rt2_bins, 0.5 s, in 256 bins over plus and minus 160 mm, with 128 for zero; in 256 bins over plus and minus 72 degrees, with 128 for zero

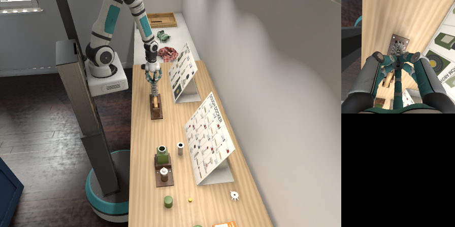R 368 128 160, 0 0 -100, 66 -76 0, 23, tips 0 -19 146, 18 -7 146, 11 15 145, -12 16 146, -19 -6 146. Base. Camera 41 -1176 1059, 24 70 -67, 94 -34 -2

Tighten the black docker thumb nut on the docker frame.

0 128 128 128 128 128 28 241 128 120 132 139 123 135 135 137 135 121 139 136 117 125 135 128 128 128
